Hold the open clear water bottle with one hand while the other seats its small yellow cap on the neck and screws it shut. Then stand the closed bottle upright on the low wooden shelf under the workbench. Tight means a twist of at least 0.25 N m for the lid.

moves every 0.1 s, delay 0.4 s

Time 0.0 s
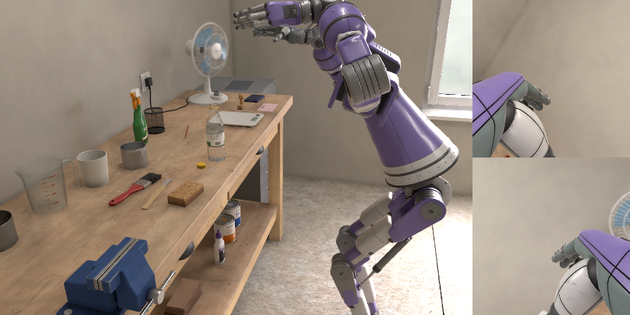C523 R526562699419509442442471576096t515488623i521606624m504606625r487607622e619624735 L508533573421528555560515578096t515512623i521394624m504394625r487393622e571562503

hold
R499502498 L499501500500501500500
R497504495500499499500 L498503500499502500500
R494509488501496497500 L495507501499505501500
R490514481502494495500 L491511502498509502500
R485520473503492493500 L487515502497513502500
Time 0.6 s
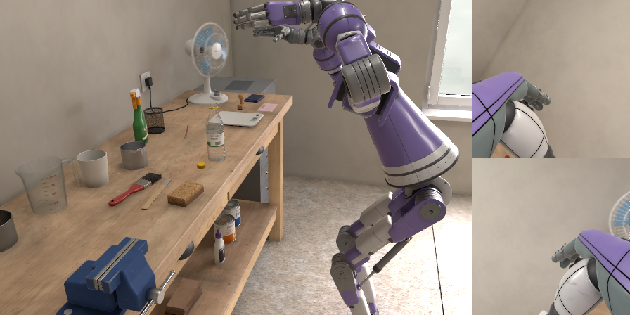C523 R526562699419509442442471576096t515488623i521606624m504606625r487607622e619624735 L508533573422528556561515578096t515512623i521394624m504394625r487393622e571562503

R481527465504490491500 L484519502496516503500r500501500
R479531460504489490500t500503501i500499501m500499500r500498500 L483521503496518504500t500494501i500506501m500506500r500506500
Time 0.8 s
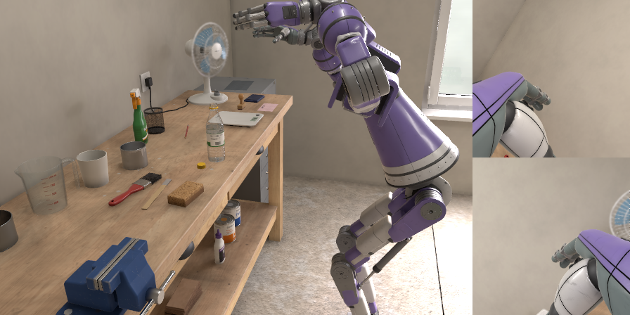C523 R525564697421511440440472575096t515488623i521606624m504606625r487607622e618624735 L507534573423528557563516576096t515512623i521394624m504394625r487393622e570565502

R478531460504488489500t500507502i500496501m500498500 L482522504496519504500t500489501i500511501m500512500r500512500
R477532460505488489500t500503501i500498501 L482522504496520504500t500488501i500512501m500512500r500512500
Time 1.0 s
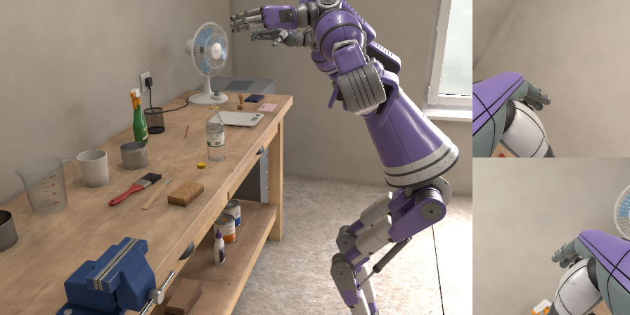C523 R523568691424515437435474571096t515488623i521606624m504606625r487607622e616623736 L505537574428528563569519570096t515512623i521394624m504394625r487393622e567572500

R477532460505488489500t500499500i500501500 L481523504496520503500t500487500i500512500m500512500r500512500
R474532462505489489500t500497499 L481522503496519503500t500488500i500511500m500512500r500512500
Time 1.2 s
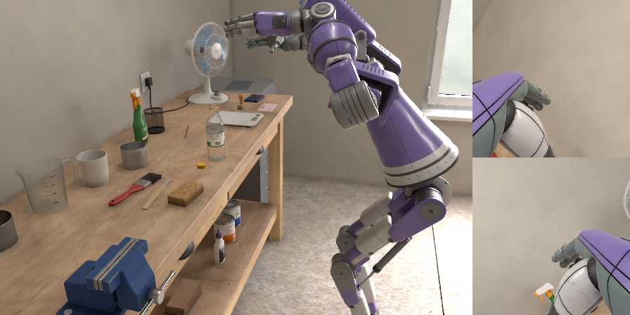C523 R520573685429521433430476567096t515488623i521606624m504606625r487607622e613623735 L502540575433528569575522563096t515512623i521395624m504394625r487394622e565577500

R470532464506489489500 L481522504496519504500t500493500i500504500m500507500r500506500
R466533469508490490500 L481523505495520504500t500490500i500504500r500505500
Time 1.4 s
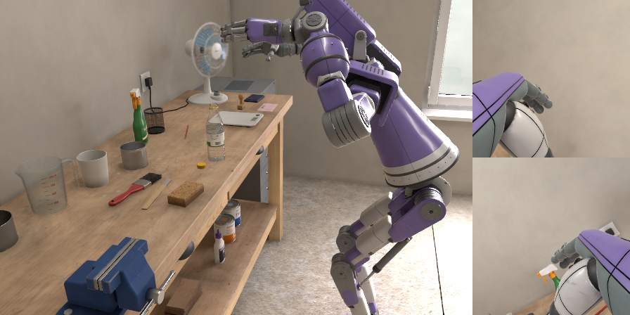C523 R514582675439530427421481558096t515493624i521603625m504605625r488605622e603624733 L498546577446529579584526548082t515502624i521405626m504405625r488404622e559593500

R463532473509491491500 L482523505495520504500t500498500m500502500
R460532476510492491500 L481523505495520504500t500498500i500504500m500504500r500503500
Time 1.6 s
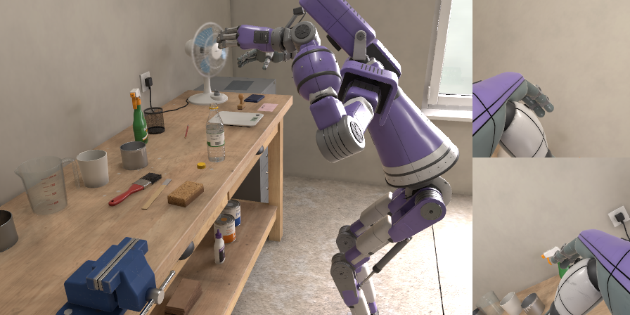C523 R509588667447536423415485551096t515491624i521604625m504605625r488605622e596625731 L495550578456530585589529536066t515494624i521413626m504412625r488412622e557602501

R459532478510493491500 L481522505496519504500t500494500i500504500m500503500r500502500
R462529480509493491500 L481522505496519503500t501482498i500509499m500505499
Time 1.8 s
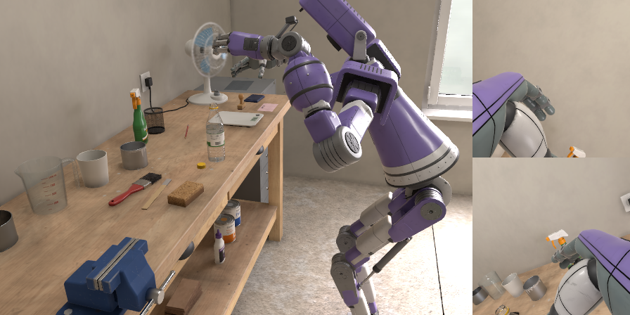C523 R503595660456544422411489544096t515490624i521605625m504605625r488605622e588625727 L492555579467532589592533522060t515490624i521414626m504415625r488415622e556608502

R469524484507494493500 L481522506495519504500t500497500i500502500m500502500
R477517489506496495500 L482522506494517504500t500507500i500498500m500499500
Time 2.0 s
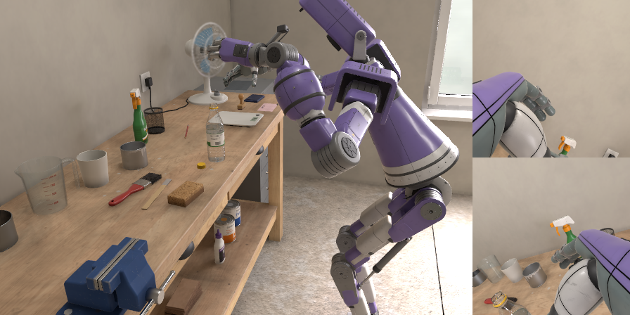C523 R497600656462550422408492539096t515490624i521605625m504605625r488605622e585625725 L489559580476534591593535511057t515488624i521417626m504416625r488416622e556609503

R485511493504498497500 L483523507492514503500m500498500
R492505497 L484524509489511502500m500499500
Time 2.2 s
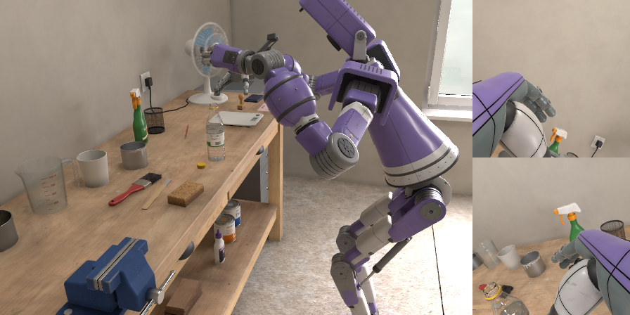C523 R487609651472559424405497532096t515490624i521605625m504605625r488605622e574624718 L485564581491537593593537494046t515481624i521421625m504419625r488418622e555610504

L485526512485508502500i500499500
R499500501 L486527513483504502500
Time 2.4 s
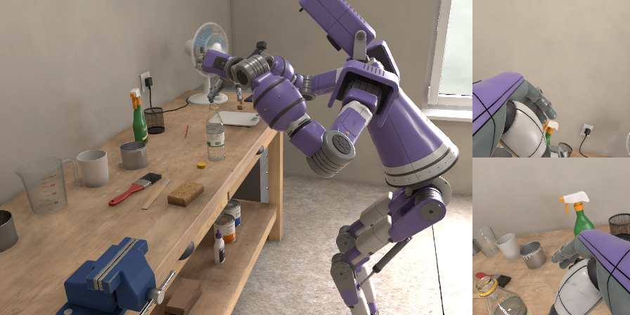C523 R483612649476562425404499529096t515490624i521605625m504605625r488605622e571623717 L482568582500539592591539484043t516479624i521422625m504420625r488418622e553609504

L487527513481500503500
R500500500 L487528513480499503500
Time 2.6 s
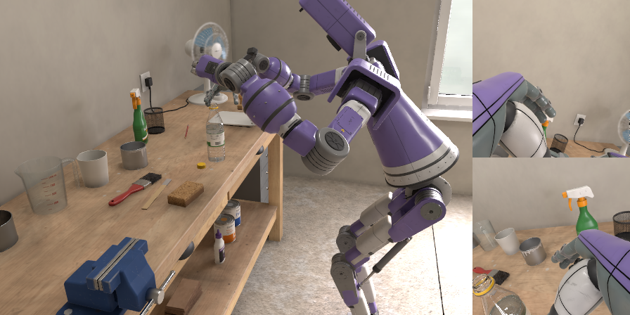C523 R480614648479564427404500528096t515490624i521605625m504605625r488605622e568622714 L478574584509547588587539470053t515487624i521419625m504418625r488418622e548608507

L488529513480499502500
L487530514479499502500
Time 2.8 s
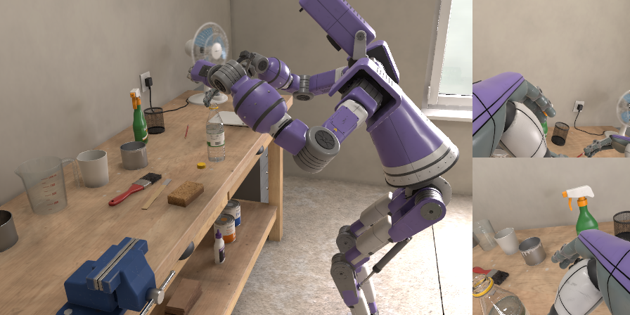C523 R480614648478564427404500528096t515490624i521605625m504605625r488605622e568622714 L476580586511557582585537463054t515487624i521419625m504419625r488418622e543608510

L487528513480499502500
L488528514480499502500
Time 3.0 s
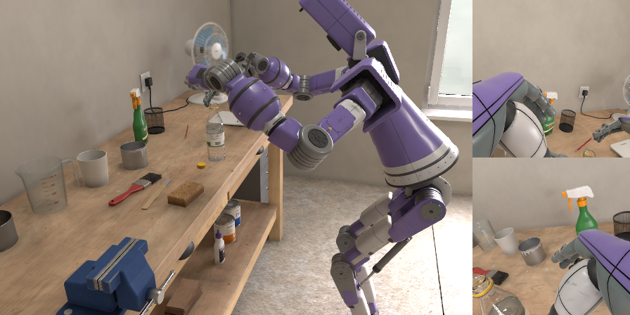C523 R480614648478564427404500528096t515490624i521605625m504605625r488605622e568622714 L474585588510565575585534460054t515487624i521419625m504419625r488418622e541608512

L488529514479499502500
L488530515479499503500
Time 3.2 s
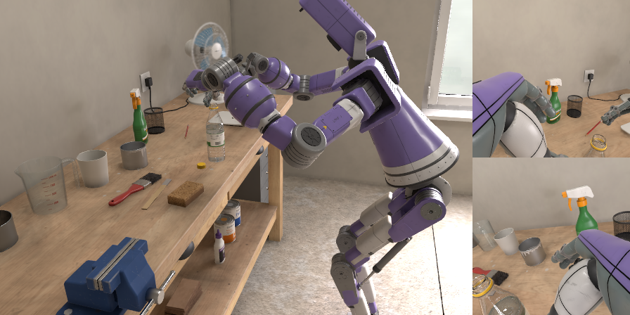C523 R480614648478564427404500528096t515490624i521605625m504605625r488605622e568622714 L471591590509575565585529455054t515488624i521419625m504419625r488418622e538607514

L487529514480499503500
L487530515480499503500
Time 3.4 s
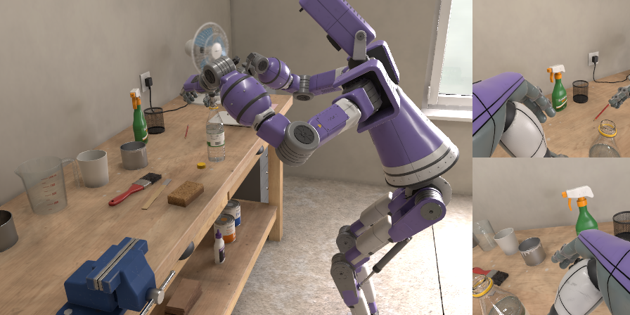C523 R480614648478564427404500528096t515490624i521605625m504605625r488605622e568622714 L468599593507586551584522451054t515488624i521419625m504419625r488418622e533607520

L488528514481499502500
L490526513483499502500
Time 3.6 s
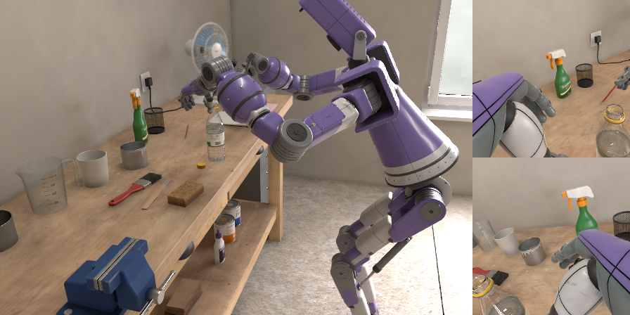C523 R480614648478564427404500528096t515490624i521605625m504605625r488605622e568622714 L465605596505593538584516449054t515488624i521419625m504419625r488418622e529607524

L491522510485499502500
L494516507489500501500
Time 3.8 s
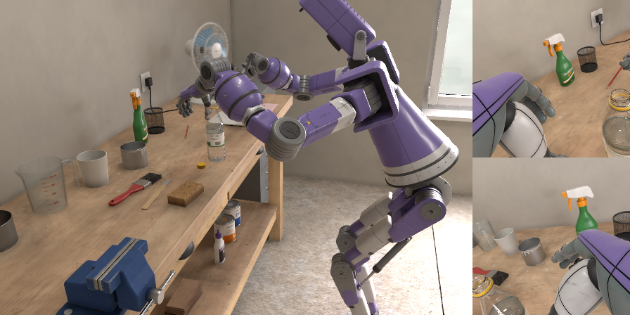C523 R480614648478564427404500528096t515490624i521605625m504605625r488605622e568622714 L462612598503597524584510447054t515488624i521419625m504419625r488418622e526607528

L496510505493500501500
L498506503496500501500
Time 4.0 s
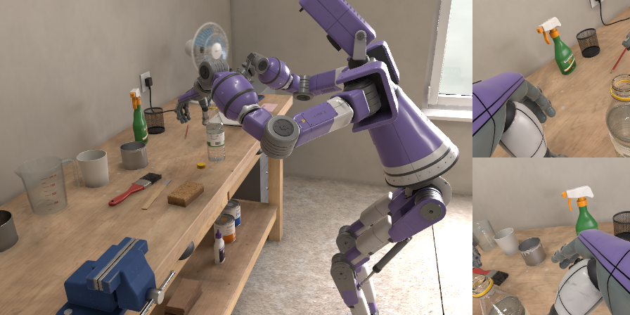C523 R480614648478564427404500528096t515490624i521605625m504605625r488605622e568622714 L460616600502599514585506447054t515488624i521419625m504419625r488418622e524607531

L499502501
hold
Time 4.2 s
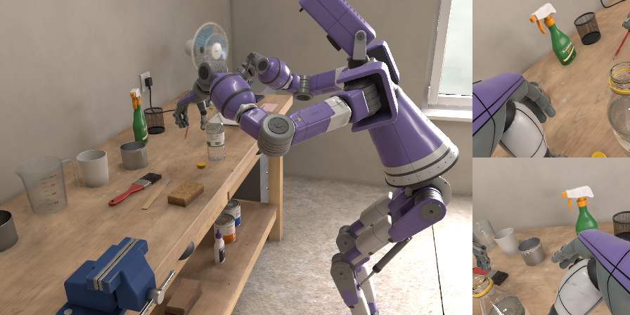C523 R480614648478564427404500528096t515490624i521605625m504605625r488605622e568622714 L459620601501600504585502447054t515488624i521419625m504419625r488418622e522607535

hold
R500501499 L500501500t500499500i500501500
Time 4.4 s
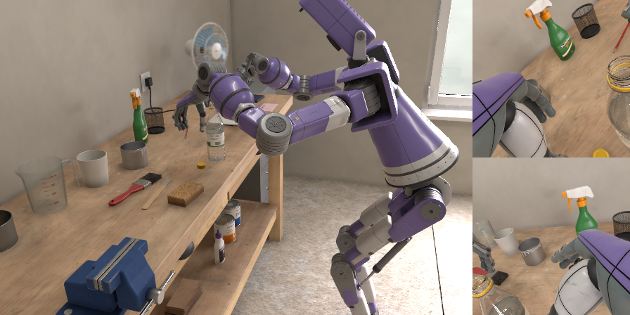C523 R480614648478564427404500528096t515490624i521605625m504605625r488605622e568622714 L458622602500600500585500447054t515488624i521419625m504419625r488418622e521607537

R500503496 L501505501t500497500r500502500
R499506490 L502512502t500492500i500504500m500502500
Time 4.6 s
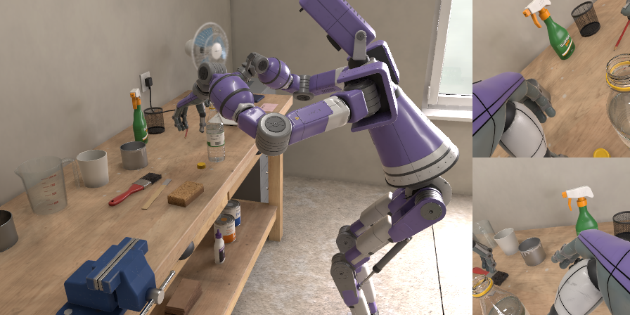C523 R480614648478564427404500528096t515490624i521605625m504605625r488605622e568622714 L458622602500600500585500447054t515488624i521419625m504419625r488418622e520607537

R498513481500499500500 L504523504t500498500i500501500m500501500
R497519473 L505533505t500501500m500502500
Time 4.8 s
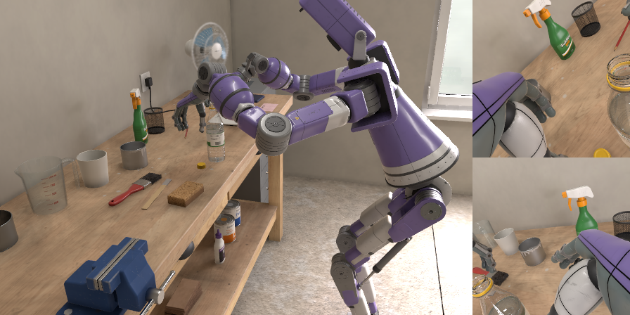C523 R480614648478564427404500528096t515490624i521605625m504605625r488605622e568622714 L458622602500600500585500447054t515487624i521419625m504419625r488418622e520607537

R495525468e492517479 L506541507m500501500
R493528466t500506501i500497501m500497500r500497500 L507545507501500500500e508517494
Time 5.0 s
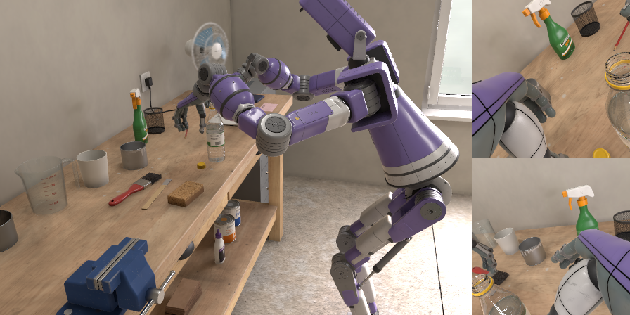C523 R480615646478564427404500528096t515490624i521605625m504605625r488605622e567623713 L458624602500600500585500447050t515484624i521420625m504419625r488419622e521608537

R492528467t500508501i500495501m500495500r500495500 L506545506e508516495
R493525470m500495500r500495500 L505540504e507514496
